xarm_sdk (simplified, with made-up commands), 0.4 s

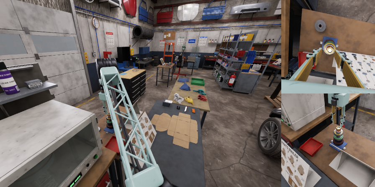R 766 -667 282, -1 1 -100, 3 -100 -1, 58. Camera 17 125 989, 36 -83 -43, -92 -40 0
arm.set_servo_cartesian([765.9, -667.0, 281.9, -179.6, 0.4, 2.0])
arm.set_gripper_position(282)

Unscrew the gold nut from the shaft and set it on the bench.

arm.set_servo_cartesian([766.2, -667.5, 281.5, -180.1, -0.2, 0.6])
